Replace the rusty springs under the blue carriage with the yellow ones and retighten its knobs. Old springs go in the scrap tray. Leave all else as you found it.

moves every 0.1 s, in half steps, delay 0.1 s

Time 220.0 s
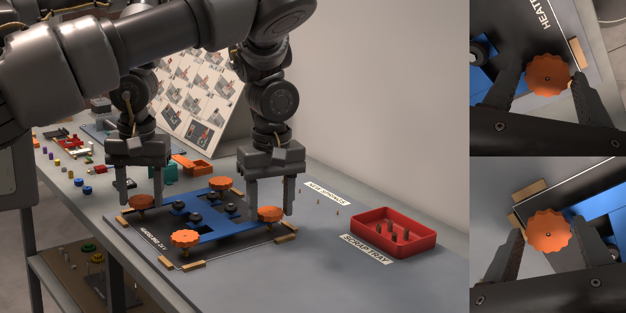C521 R517641538500600500409500458055e513536486 L458641551500600500400500505055e462545606

R500498500500384500500 L500500500499384501500
R499500501500384500500e499498501 L500500500499384501500
R499500501500406500500 L500500500500406500500
R500500500500450500500 L500500500500450500500
R501500499500484500500 L499500499500484500500
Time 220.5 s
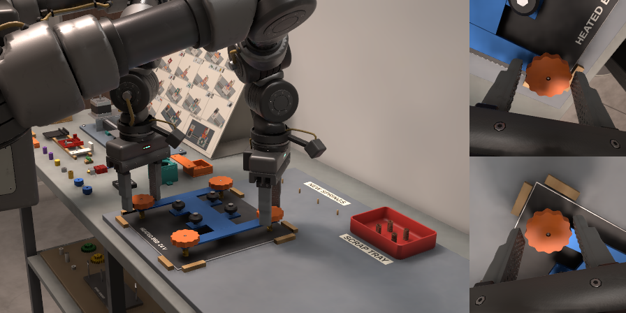C521 R517641538500600500476500403055e513536486 L458641551500600500434500425055e462546606

hold
hold
R500500500500500500483 L500500500500500500483
hold
hold
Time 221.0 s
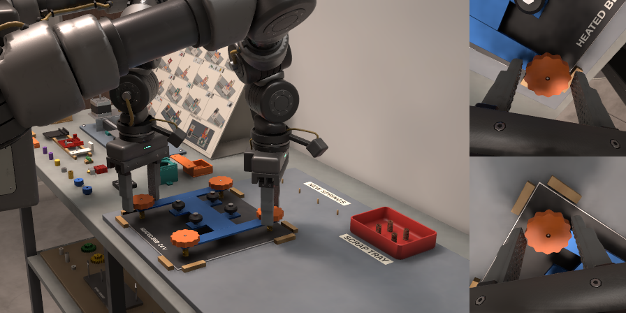C521 R517641538500600500479500402046e512536486 L458641551500600500436500423055e462546606

hold
hold
hold
R500498500500508500500 L500498500500508500500
R500498500500546500500 L500498500500546500500
R500498500500586500500 L500498500500586500500e499494501
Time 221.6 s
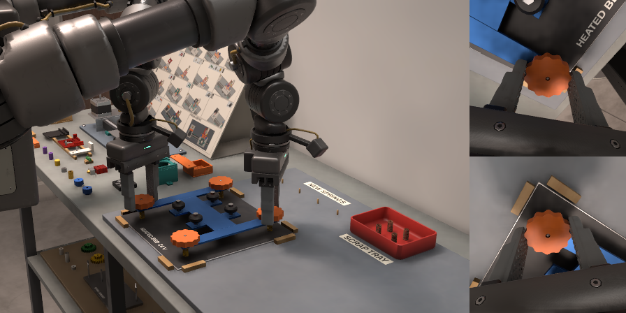C521 R517641538500600500478500402046e513536486 L458641551500600500436500423046e462546606

R500498500500610500500 L500498500500610500500
R499498501500616500500 L500498500500616500500
R499498501500618500500 L500498500500618500500
R499498501500616500500 L499498499500616500500e501494496
R500498500500616500500 L499498499500616500500
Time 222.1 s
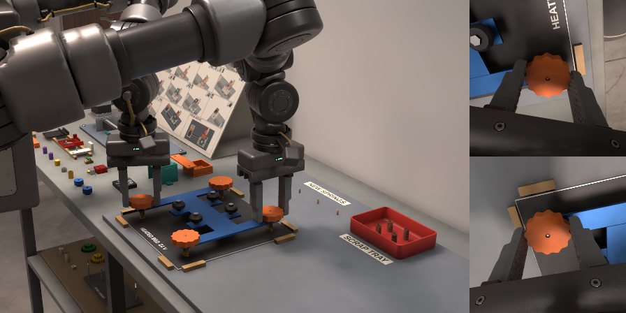C521 R517641538500600500411500455046e515542484 L458641551500600500400500501046e462546606

R500498500500616500500 L499500499500616500500
R500498500500618500500 L499500501501618499500
R500498500500616500500 L499498501501618499500e500496497
R500500500500618500500e501502496 L499498501500618500500
R500498500500616500500 L499500501500616500500
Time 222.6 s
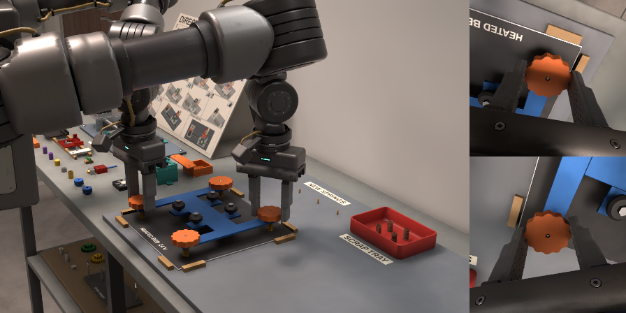C521 R517641538500600500414500551046e517549481 L458641551500600500448500585046e462545606

R500498500500618500500e499492501 L499500501500616500500e500494497
R500500500500618500500 L500498500500618500500
R500498500500616500500e499494501 L500498500500618500500
R500498500500616500500e499496501 L499500499499618499500
R500498500500618500500e499494501 L499500499499618499500
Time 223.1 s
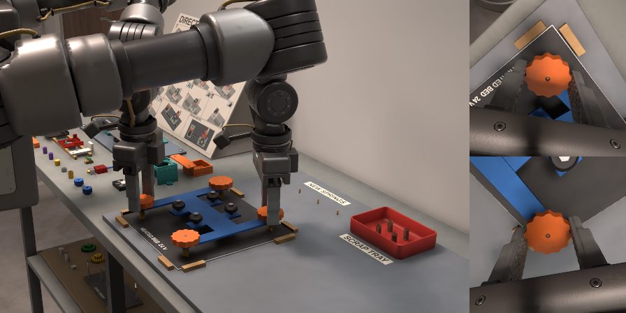C521 R517641538500600500497500600046e517549481 L458641551500600500544500590046e462544605

R500498500500616500490e500500500 L499498499500616500500
R500498500500618500500e500500500 L499498499500618500500
R500498500500616500500e500498500 L500498500500616500500
R500498500500618500500e500500500 L500498500500616500500
R499498499500618500500e499496501 L500498500500618500500
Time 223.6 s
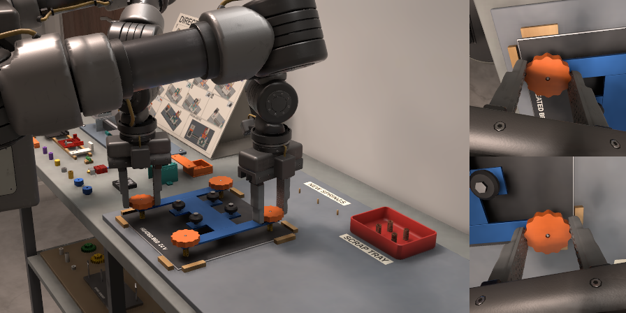C521 R517641538500600500583500556046e517548481 L458641551500600500599500512046e462544605

R499498499500618500500 L500498500500618500500
R499498499500616500500e500498500 L500498500500618500500
R499498499500616500500e500498500 L500498500499616499500
R499498499500610500500 L499498499499610499500
R500498500500574500500 L499498499500572500500
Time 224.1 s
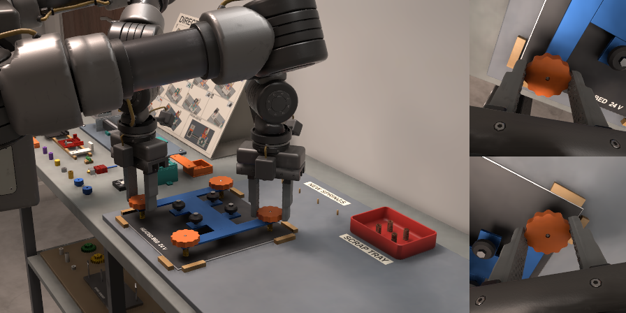C521 R517641538500600500592500460046e517548481 L458641551500600500563500422046e462544605

L499498499499532499500
hold
hold
R499498501500500500510 L499498499500500500510
L499498499500500500509
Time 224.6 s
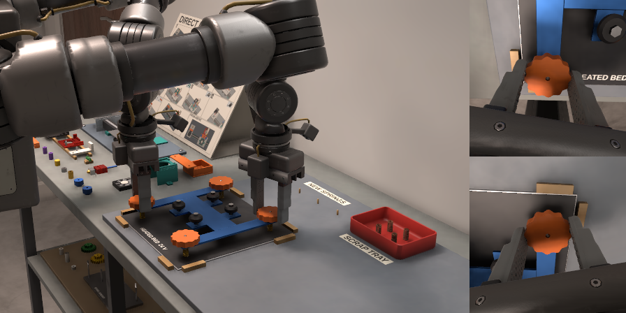C521 R517641538500600500574500433046e518550481 L458641551500600500534500406046e462544605

hold
L499500501
hold
hold
R499500499500492500500 L500500500500492500500
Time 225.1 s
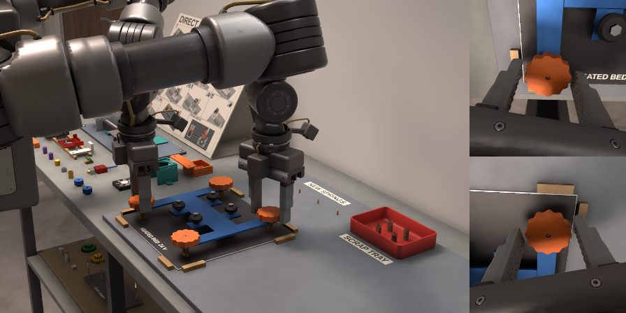C521 R517641538500600500574500433056e518550481 L458641551500600500534500406055e462544605

R500500497500456500500 L500500500500454500500
R500500497500414500500e496480504 L500500500500414500500e500496500
R500500500500388500500 L500500500500388500500
R499500501500384500500 L500500500500384500500
R500500500500384500500e491472508 L500500500500382500500
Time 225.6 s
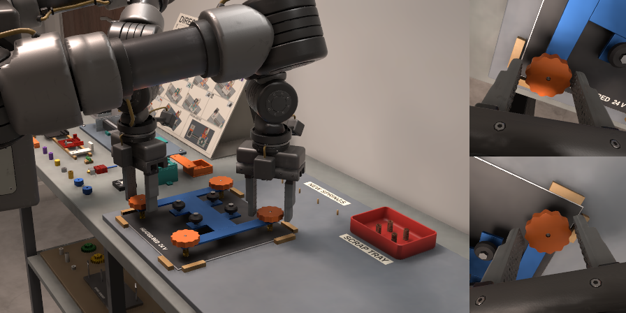C521 R517641538500600500597500475056e517547482 L458641551500600500574500433055e462543605

R500498500500384500500 L500498500500384500500
R500500500500382500500 L500498500500382500500e500498500
R500500500500382500500 L499500499500382500500
R500500500500382500500 L500500500500382500500
R500498500500382500500e487472513 L500500500500384500500
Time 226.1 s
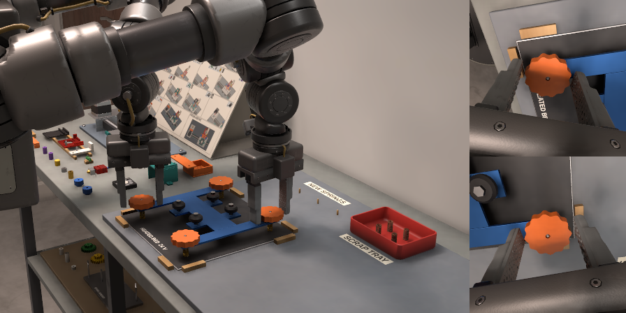C521 R517641538500600500573500568056e515540484 L458641551500600500596500527055e462544605

R499500499500384500500e491480506 L500500500500384500500
R501498499501384499500 L500500500500384500500e500498497
R499500499500382500500e499498501 L500500500500382500500
R500498500500384500500 L500498500500384500500
R500500500500384500500e503508497 L499500499500382500500
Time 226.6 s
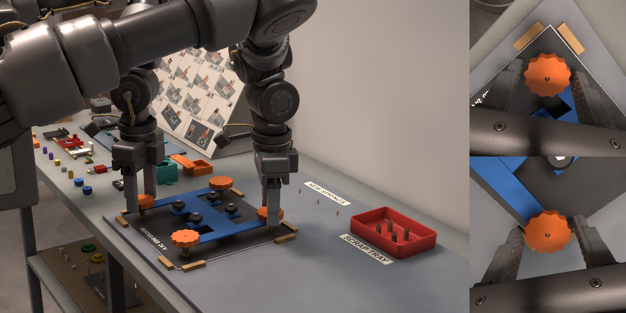C521 R517641538500600500481500598056e513536486 L458641551500600500529500596055e462544605

R501498501501384499500 L500500500500384500500
R500500500500382500500e503504497 L500500500500384500500
R500500500500382500500 L500500500500384500500
R499500499500384500500e501502499 L500500500500382500500e500498500
R500500500500384500500e500498497 L500500500500382500500
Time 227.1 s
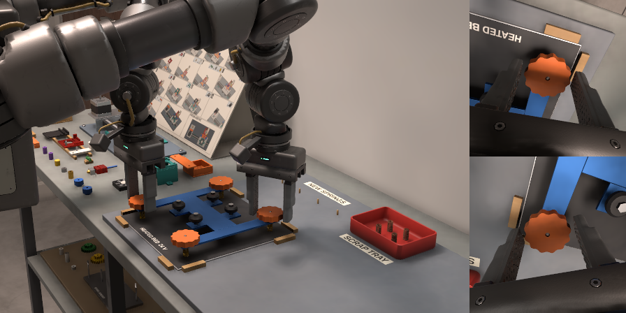C521 R517641538500600500407500537056e513536486 L458641551500600500435500576055e462546606

R500500500500384500500e501504499 L500498500500384500500
R500500500500382500500 L500498500500382500500
R500500500500384500500e500500500 L500500500500384500500
R500498500500384500500e504504493 L499500501499384501500
R500500500500382500500 L500500500499382501500
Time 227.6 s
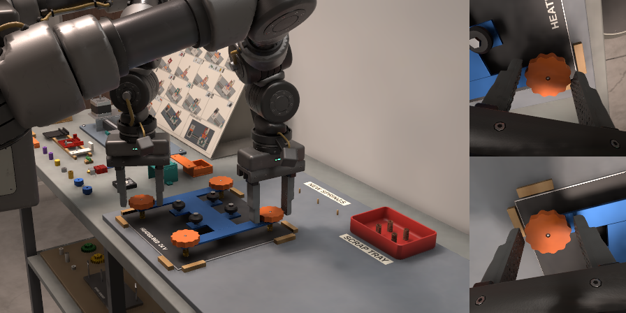C521 R517641538500600500419500442056e513536486 L458641551500600500401500485055e462546606

R500500500500388500500e496492504 L500500500500390500500
R500500500500428500500 L499500499500428500500
R499500499500468500500
L500500500500494500500
L500500500
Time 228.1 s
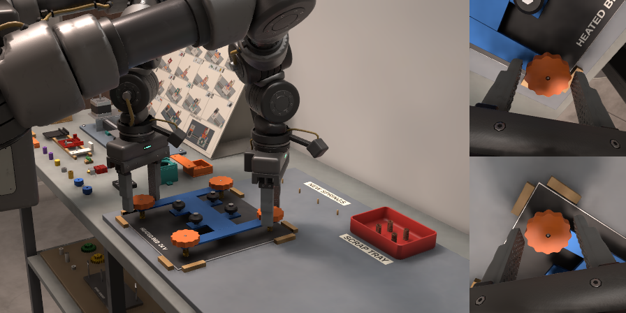C521 R517641538500600500478500402056e512535486 L458641551500600500436500423055e462546606

hold
R500500500500502500482 L500500500500500500483
hold
hold
hold
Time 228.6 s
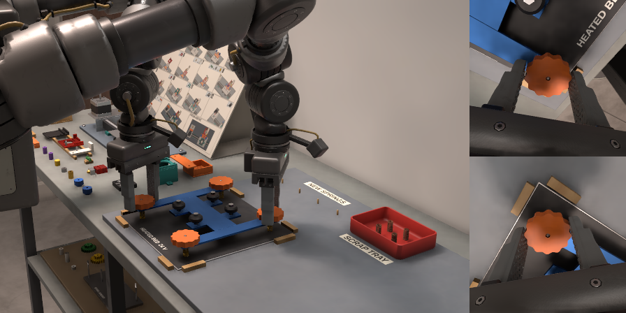C521 R517641537500600500478500402046e512535486 L458641551500600500436500423046e462546606

hold
hold
R500500500500524500500 L500500500500524500500
R500500500500566500500 L500500500500566500500e500494497
R499500501500600500500 L500500500500602500490
R499500501500614500500 L500500500500616500500
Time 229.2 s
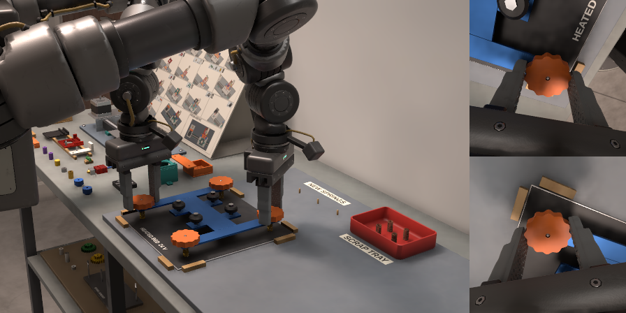C521 R517641537500600500452500412046e513536486 L458641551500600500417500444046e462546606

R499500501500618500500 L500500500500618500500
R499500501500618500500 L500500500500616500500e500494497
R500500500500616500500 L500500500500616500500
R500500500500618500500 L500500500501618499500
R500500500500618500500e507524493 L500500500501618499500
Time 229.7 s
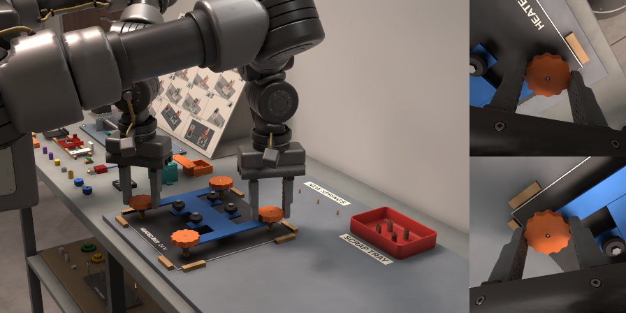C521 R517641537500600500401500483046e516543483 L458641551500600500405500530046e462545606

R500500500500618500500 L500500500501618499500
R500500500500616500500 L500500500499616499500
R500500500500618500500e501504499 L500500500499618499500e499494499
R500500500500618500500 L500500500499618499500
R500500500500616500500e499494501 L500500500499616499500
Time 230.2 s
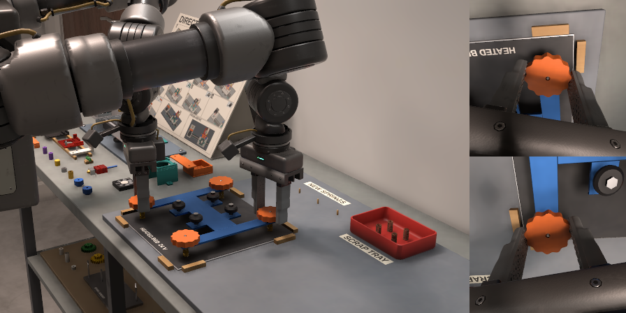C521 R517641537500600500442500581046e517548481 L458641551500600500485500599046e462545605

R500500500500616500500 L500500500499616499500
R500500500500618500500e499494501 L500500500499618499500
R500500500500616500500 L500500500499616499500
R500500500500616500500e500500500 L500500500499616499500
R500500500500618500500e500500500 L500500500500618500500
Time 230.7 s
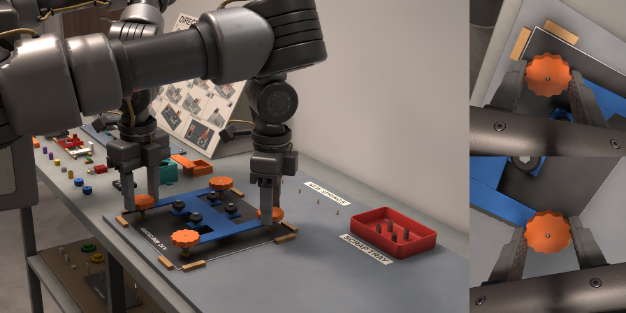C521 R517641538500600500536500593046e517548481 L458641551500600500575500566046e462544605

R500500500500618500500e499494501 L500500500500618500500
R500500500500618500500e499496501 L500500500500618500500
R500500500500618500500 L500500500500618500500
R500500500500618500500e500500500 L500500500500618500500
R500500500500618500500e500498500 L500500500500618500500
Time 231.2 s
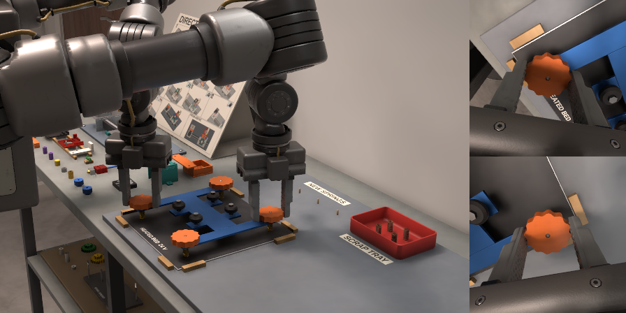C521 R517641538500600500598500519046e517549481 L458641551500600500596500472046e462544605

R500500500500616500500e499492501 L500500500500616500500
R500500500500616500500 L500500500500616500500
R500500500500594500500e501508499 L500500500500594500500
R500500500500552500500 L500500500500552500500
hold
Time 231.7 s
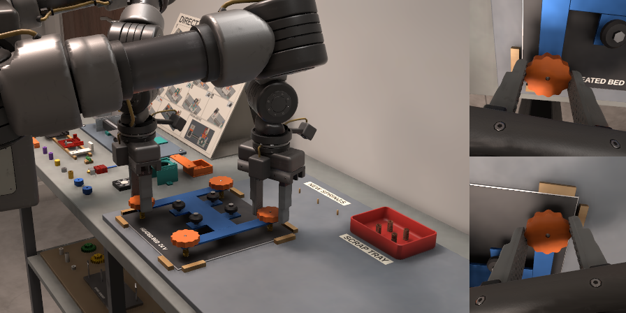C521 R517641538500600500576500435046e517549481 L458641551500600500538500407046e462544605

hold
hold
R500500500500500500510 L500500500499500499510
R500500500500500500509
hold
hold
